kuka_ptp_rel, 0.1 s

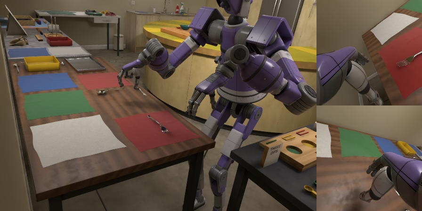R joints 55 21 -28 112 -2 -114 68, 527 -196 979, 10 5 -99, 69 -73 4, 53, tips 15 12 125, 23 80 126, 6 80 126, -10 40 66. L joints 54 54 -22 125 49 -90 37, 474 249 1033, 0 0 -100, -100 7 0, 96, tips 15 12 123, 21 -106 124, 4 -106 125, -13 -107 122. Torso joints 472. Base. Camera 1109 815 1409, -55 -72 -41, -81 58 8

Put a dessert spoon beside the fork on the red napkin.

R: PTP_REL {A1 -0.26, A2 0.74, A3 1.91, A4 -1.07, A5 -0.14, A6 -0.12, A7 0.60}
R: GRIP(35.0)
R: SET_thumb({thumb_x 0.0, thumb_y 3.5, thumb_z 0.0})
R: SET_index({index_x 0.0, index_y -4.1, index_z 0.0})
R: SET_middle({middle_x 0.0, middle_y -4.6, middle_z 0.0})
L: PTP_REL {A1 0.04, A2 -0.04, A3 -0.04, A4 0.02, A5 -0.03, A6 -0.05, A7 0.03}
